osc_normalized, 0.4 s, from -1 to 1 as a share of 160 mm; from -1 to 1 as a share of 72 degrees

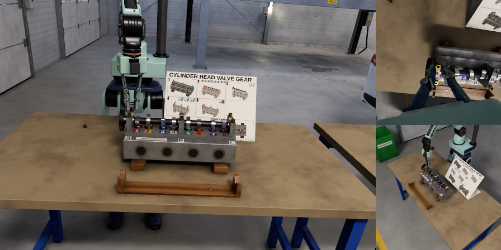R 525 49 1004, 0 0 -100, -36 93 0, 18. Base. Camera 1587 178 1387, -92 7 -39, 5 100 7

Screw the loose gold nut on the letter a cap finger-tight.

[0.000, 0.000, 0.002, 0.001, 0.006, 0.717, 0.73, 0.000, 0.000, 0.000]
